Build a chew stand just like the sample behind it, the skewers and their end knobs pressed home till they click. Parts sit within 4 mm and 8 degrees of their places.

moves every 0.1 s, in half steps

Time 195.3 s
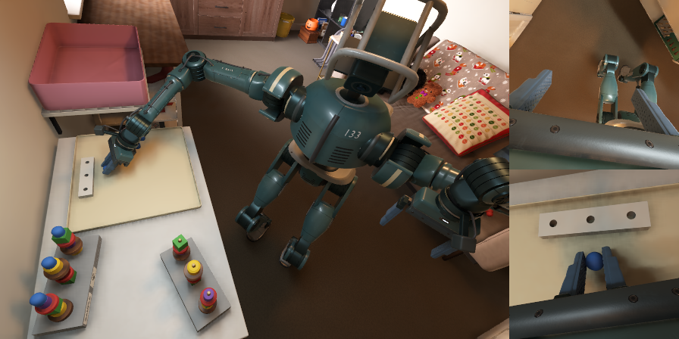C550 R400686388443577470454500589023e469621465 L611619311500600500418500558110e681591314

R526430476
R544438457500498500500
R561456442e491488484
R570470434500498500500e488488474
R571472431500496500500e487492467
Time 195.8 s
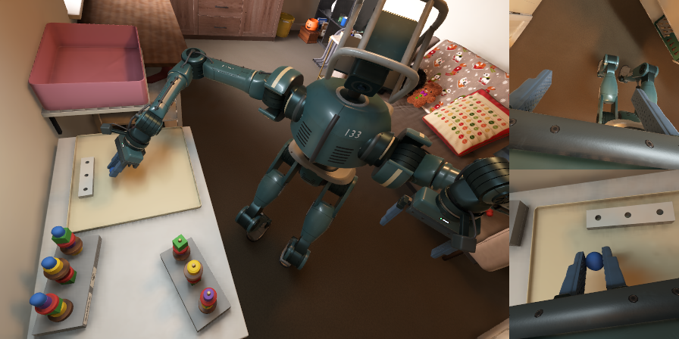C550 R416672374443576469452500588023e468617463 L611619311501600500418500558110e681591314

R573474431500496500500e490494460
R573472431e487492450
R570474433500498500500e488488448
R570474433500496500500
R573472431500496500500
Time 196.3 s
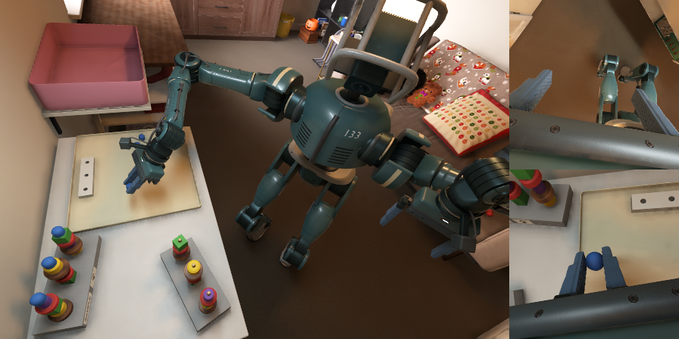C550 R436665355444576467449500586023e464615450 L611619311500600500418500558110e681591314

R573472431
R570474433501496498500
R570472433
R572472433500496500500e506480423
R573472431e511476421
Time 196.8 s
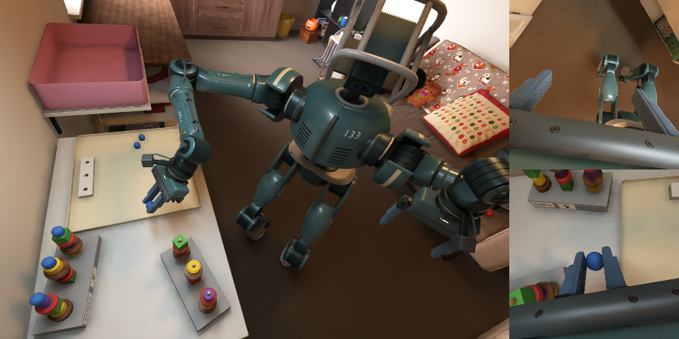C550 R457657336445576466447500585023e464611429 L611619311501600500418500558110e680591314

R573474431500498500500
R573478431500496500500
R573484431
R574488430500496500500
R574494430
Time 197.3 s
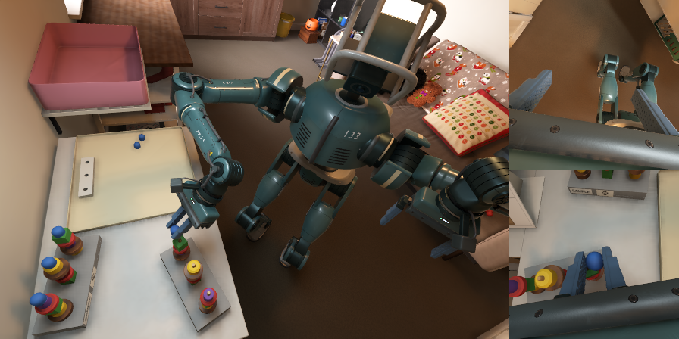C550 R477652317446577465444499583023e471608406 L611619311501600500418500558110e680591314

R576498430498496499500
R576500430
R574502430500496500500e558494421
R573500431
R573498431497496501500
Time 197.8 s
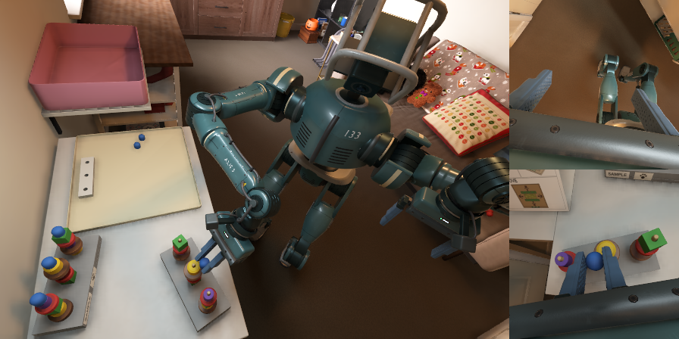C550 R496652300447577463442500582023e486607384 L611619311501600500418500558110e680591314

R563500441
R546500458
R526500476500498500500
R510500491
hold
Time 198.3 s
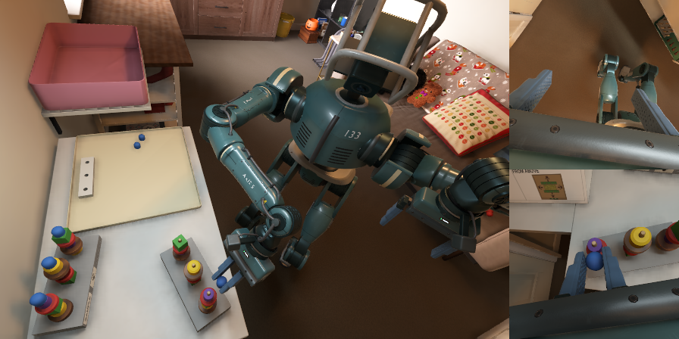C550 R507652290448576462441500581023e496608374 L611619311500600500418500558110e680591314

hold
R485504490
R469506480
R469506480
R477506483
